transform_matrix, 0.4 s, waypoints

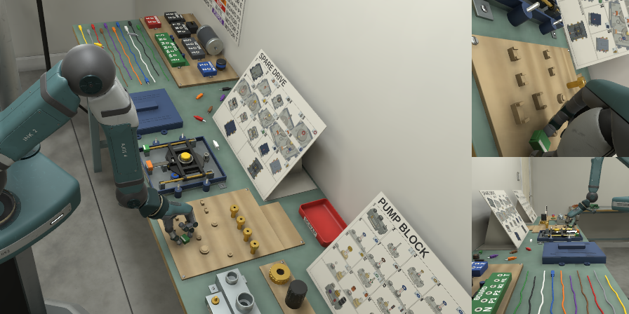R 331 363 16, 40 -3 -92, 16 99 3, 11, tips 15 28 124, 15 64 125, 6 44 74. Base. Camera 862 -324 1109, -38 64 -67, 79 60 12
matrix: -0.905 0.156 0.397 0.331 0.156 0.987 -0.032 0.363 -0.397 0.033 -0.917 0.016; gripper: 0.011; thumb: 0.015 0.028 0.124; index: 0.015 0.064 0.125; middle: 0.006 0.044 0.074
base: 0.000 0.000 0.000

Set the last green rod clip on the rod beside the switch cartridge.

matrix: -0.904 0.158 0.398 0.331 0.157 0.987 -0.035 0.363 -0.399 0.031 -0.917 0.016; gripper: 0.006; thumb: 0.015 0.032 0.124; index: 0.015 0.060 0.125
